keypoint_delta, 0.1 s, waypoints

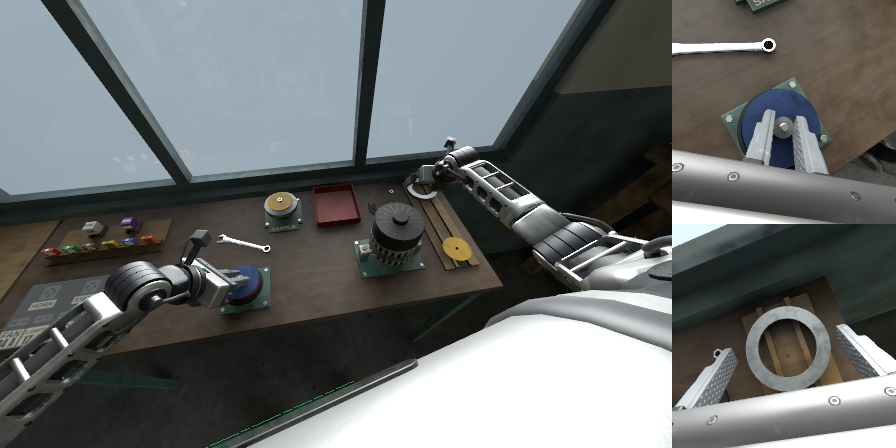R 298 505 570, -1 82 57, 100 0 3, 108. L -229 493 225, 28 84 46, 85 0 -53, 21. Base. Head -20 52. Camera 1343, 0 79 62, 100 0 0

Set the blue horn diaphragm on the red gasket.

R500500500 L506502496469502518502502492 B500500500 E498498
